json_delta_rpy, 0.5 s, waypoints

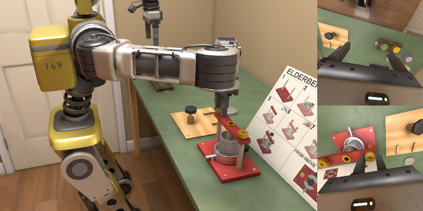R 426 -181 955, 0 0 -100, -3 100 0, 28. L 314 253 1095, 0 0 -100, 0 100 0, 110. Base. Camera 6 -936 1417, 24 85 -46, 96 -28 -3

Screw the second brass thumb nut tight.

{"right": {"position": {"x": 0.0, "y": 0.0, "z": 0.1}, "rotation": {"roll": 0.0, "pitch": 0.1, "yaw": -63.3}, "grip": 0.00}, "left": {"position": {"x": 0.1, "y": -0.3, "z": 0.1}}}
